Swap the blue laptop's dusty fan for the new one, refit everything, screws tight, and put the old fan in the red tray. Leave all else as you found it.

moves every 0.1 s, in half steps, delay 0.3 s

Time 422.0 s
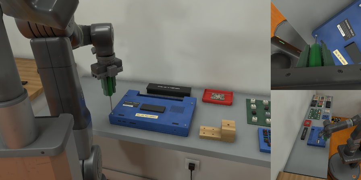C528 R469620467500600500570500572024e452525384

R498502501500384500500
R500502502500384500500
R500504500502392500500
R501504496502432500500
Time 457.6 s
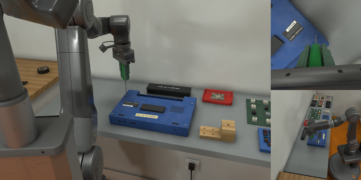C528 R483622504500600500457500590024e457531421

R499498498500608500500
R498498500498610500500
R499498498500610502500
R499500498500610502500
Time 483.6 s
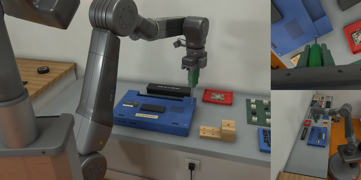C528 R552622479500600500576500566024e483537422

R498500500500610500500
R498498500500610500500
R498498500500610500500
R498498500502610500500
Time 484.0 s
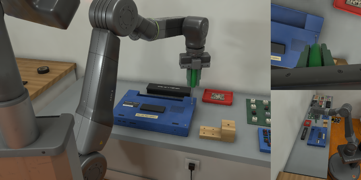C528 R552622479500600500600500498024e483537422

R499496498502598500500
R498494500502536500500
R498490500500468500500
R496492499500420500500
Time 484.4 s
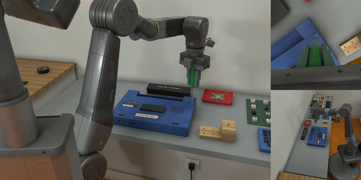C528 R552622479500600500565500424024e483537423

R497494497500394500500
R499496498500386500500
R499498498500384500500
R499498498500384500500
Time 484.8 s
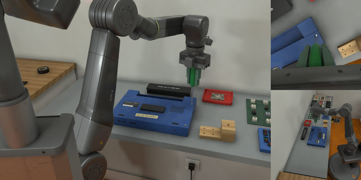C528 R552621479500600500580500440024e483537422

R499498498500384500500
R498498500500384500500
R496498499500384500500
R497498497500384498500
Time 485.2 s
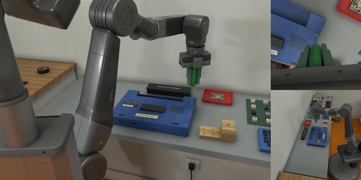C528 R552620479500600500597500524024e483537422

R499498498500382498500
R498500500500382500500
R500502502500384500500
R498502500500384500500
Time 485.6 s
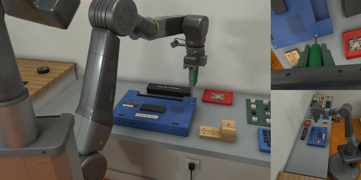C528 R552620479500600500542500591024e483536422

R496500499500392500500
R499502496502432500500
R504504493
R504504493
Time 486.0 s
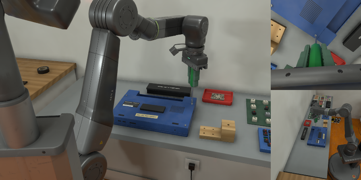C528 R552621479500600499465501594024e483537423

hold
R499500496
hold
R499500498496508499500
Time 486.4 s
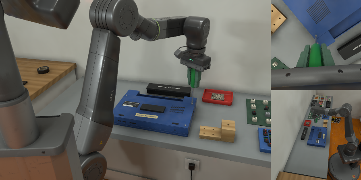C528 R553622479499600501439499579024e484537422

R498500500496548499500
R496500499498590500500
R496500499498606500500
R496500499498608500500
R496500499500610500500
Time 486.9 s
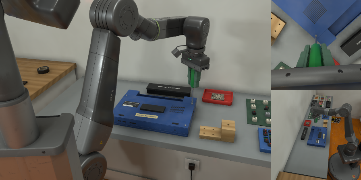C528 R552622479500600500461500592024e484537422

R496500499500610500500
R498500500500610500500
R498500500500610500500
R498500500500610500500
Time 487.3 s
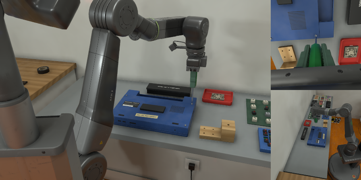C528 R552622479500600500542500591024e483537422

R498500500500610500500
R498500500500610500500
R498500500500610500500
R498498500502610500500
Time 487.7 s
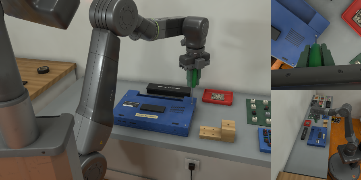C528 R552622479500600500596500529024e483537423

R498498500502610500500
R498498500500608500500
R498496500500596500500
R498494500500536500500
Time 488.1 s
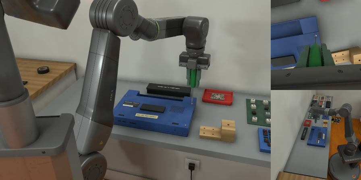C528 R552622479500600500585500448024e483537423

R498490500502468500500
R497492497502420500500
R497494497500394500500
R499496498500386500500
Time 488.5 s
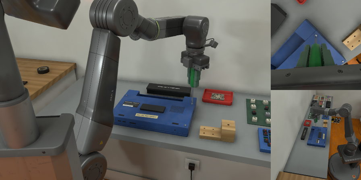C528 R552621479500600500555500416024e484537423

R498498500500384500500
R499498498500384498500
R497498497500384498500
R497498497500384500500
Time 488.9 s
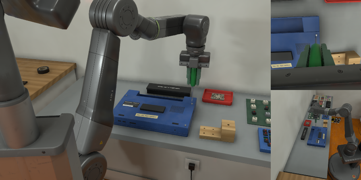C528 R552620479499600500598501480024e483537422

R499498498500384500500
R499498498500384500500
R498498500500384500500
R498500500500384500500
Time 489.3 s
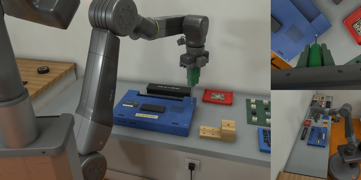C528 R552620479500600500577500564024e483537422

R498502500500382500500
R498502501502382500500
R498502500502392500500
R499502496500434500500
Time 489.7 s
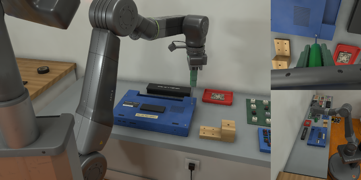C528 R552621479500600499498501600024e483537422

R502504492500478500500
hold
hold
R501500496499500498500
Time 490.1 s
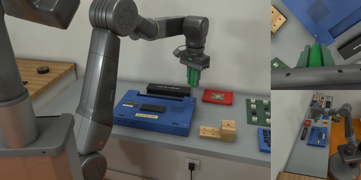C528 R552621479500600500439500580024e483537423

hold
R500500498499508498500
R498500500499548498500
R496498501499588498500
R498498500499606498500
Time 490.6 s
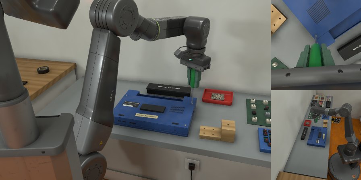C528 R552622478499600501439499579024e484537422

R498500500498610500500
R498498500500610500500
R498498500500610500500
R498498500500610500500
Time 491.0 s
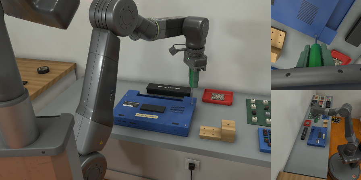C528 R552622479500600500490500600024e483537422

R498500500500610500500
R496498499500608498500
R496498499500608500500
R498498500500610500500
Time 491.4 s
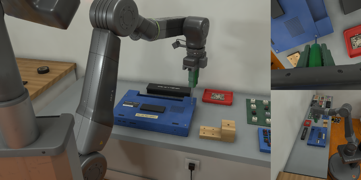C528 R552622479499600500568500573024e484537423

R498498500500610502500
R498498500500610500500
R499498498500610500500
R499498498502608500500
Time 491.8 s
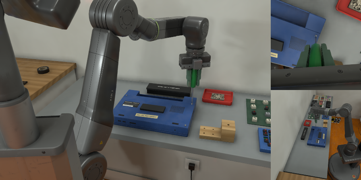C528 R552622479500600500600500509024e483537422

R499496498502598500500
R498494500500538500500
R498490500500468500500
R496492499500420500500
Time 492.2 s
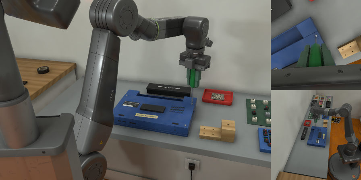C528 R552622479500600500566500425024e483537422

R497494497500394500500
R499496498500386500500
R499498498500384500500
R499500498500384500500
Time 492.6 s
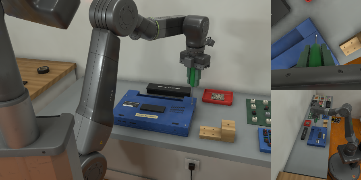C528 R552621479500600500573500432024e483537422

R496498499500384500500
R498498500500384498500
R499498498500384498500
R499498498500384500500
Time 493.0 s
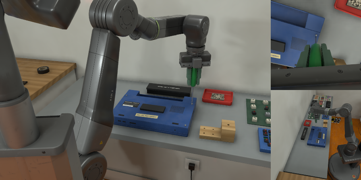C528 R552621479499600500599501514024e483537422

R499498498500384500500
R498500500500382500500
R498500500500382500500
R498500501500384500500
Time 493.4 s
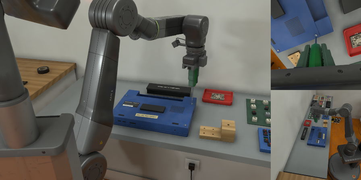C528 R552621479500600500552500586024e483537422

R496502499500392500500
R499504496502432500500
R502504492
R502504492500498500500
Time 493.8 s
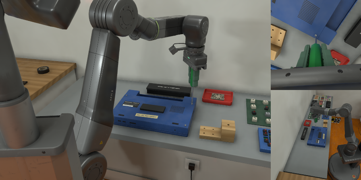C528 R552621479500600499465501594024e483537423

R501500496
hold
hold
R498500500499546498500
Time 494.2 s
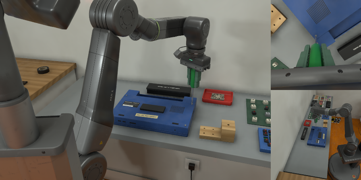C528 R552622478499600501439499579024e484537422

R496498501499594498500
R496498501498610500500
R498500500500610500500
R498498500500608500500
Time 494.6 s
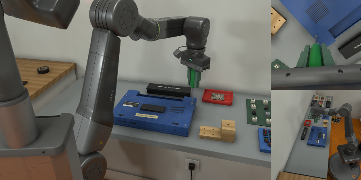C528 R552622479499600501451499587024e484537422

R498498500500608500500
R498498500500608500500
R496500499500610500500
R496498499500610500500
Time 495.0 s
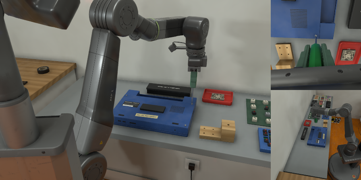C528 R552622479500600500532500595024e484537422

R498500500500608500500
R498500500500608500500
R498502500500610500500
R499502498500610500500
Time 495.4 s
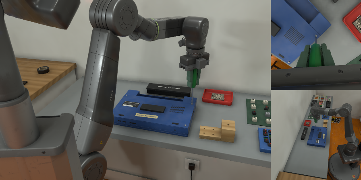C528 R552622479500600500592500540024e483537422

R499502498502610500500
R498502500502610500500
R498502500500608500500
R498502500500608500500
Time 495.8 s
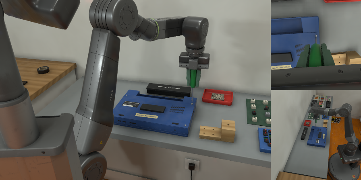C528 R552622479500600500591500459024e483537423

R498502500500608500500
R498502500502598500500
R498502500502586500500
R498502500500572500500
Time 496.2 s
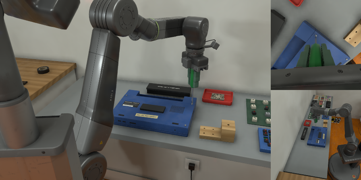C528 R552622479500600500530500405024e483537423

R498502500500558500500
R498502500502534500500
hold
hold
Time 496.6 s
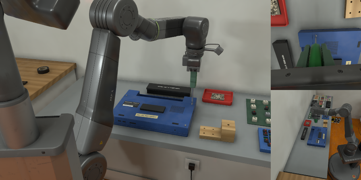C528 R552622479500600500466500406024e484537423

R498498500500486500500
R498494500500474500500
R499478498500480500500
R502462492
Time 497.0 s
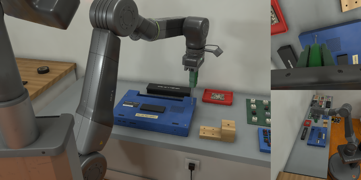C528 R552622479500600500452500412024e484537423

R516464465500498498500
R534478434500496498500
R543492412500494500500
R547500406500494500500
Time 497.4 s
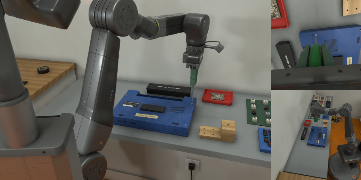C528 R553618478500600500464500407024e483536422

R549504405500496500500
R549504405500494500500
R546504408498494500500
R542502417498496500500
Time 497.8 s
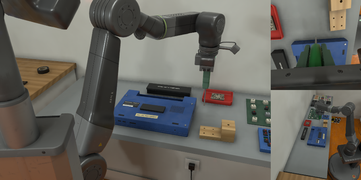C528 R562616461500600500468500405024e485535415

R531502437500496500500
R520500459
R508500481
R501500494
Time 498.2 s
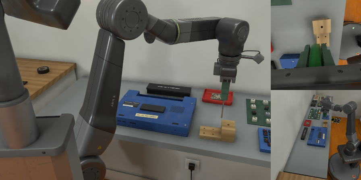C528 R573617442499600500471500404024e490535409

hold
hold
hold
hold
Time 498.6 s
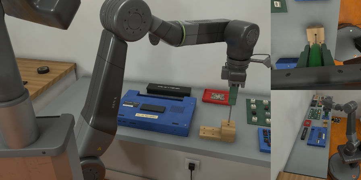C528 R576617436499600500472500404024e491535407

R498498501
hold
R498498501
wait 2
R498506500
R498512501
R498512501
R498510500
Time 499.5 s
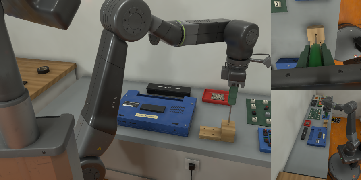C528 R576617436500600500472500404024e491535407

R498506500
R498502500
hold
hold
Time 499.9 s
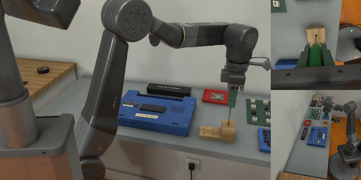C528 R576620437499600500472500404024e492535408

R498516500
R498532500
R498540500
R498542500
R498534500500500498500
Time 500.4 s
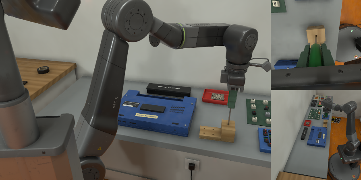C528 R576622437500600500472500404024e493536408

R496522499
R496508499
R498502500
hold
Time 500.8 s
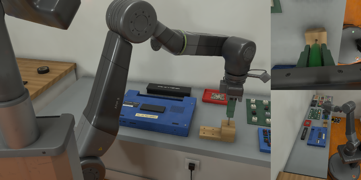C528 R576630437499600500472500404024e495537409

hold
R498500500500500500536
hold
hold
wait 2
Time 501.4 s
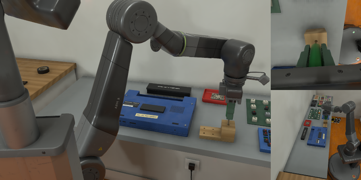C528 R576632437500600500472500404024e495537410

hold
R498488500
R498470500
R498448500
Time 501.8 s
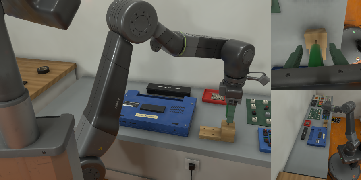C528 R576632437500600500472500404060e495537410

R500424500
R498406500
R495398503
R486418525
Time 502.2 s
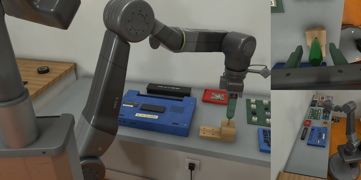C528 R576624437500600500472500404060e493536409

R472458559
R464494584500502500500
R460516591
R458526591500502500500
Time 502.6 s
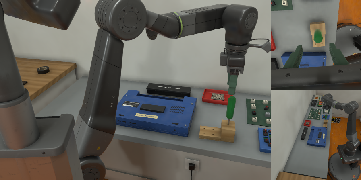C528 R574605441500600501472501404060e489534407

R456528590
R456528590500502500500
R458528591
R458528591502502500500
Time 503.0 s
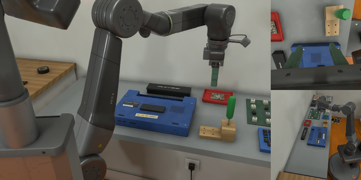C528 R565609461500600500471500404060e486535414

R458526591502502500500
R459528589
R458528591500502500500
R456526590
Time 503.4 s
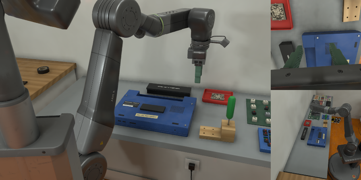C528 R556616481500600500469500405060e485537423

R457526588502502500500
R460526585
R462526582
R468520568
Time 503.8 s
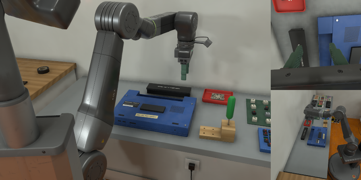C528 R547621499500600499468499405060e485542434

R477512546500502498500
R486506525
R494502509502500500500
hold
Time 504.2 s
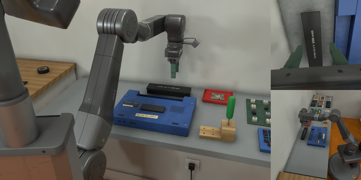C528 R539627518500600500467500405060e484549446

hold
hold
hold
hold
